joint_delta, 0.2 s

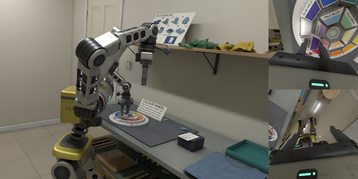R joints -8 144 54 96 -28 108 -132, 283 -190 450, 0 0 -100, 0 -100 0, 110. L joints 39 133 -70 135 -80 52 134, 173 451 79, 1 0 -100, 78 62 1, 37. Torso joints 384. Base. Camera 272 -1117 598, -3 98 -20, 99 5 9

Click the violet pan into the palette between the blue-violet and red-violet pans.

R499501500499500500500500 L519563423529491465476490 B500500500
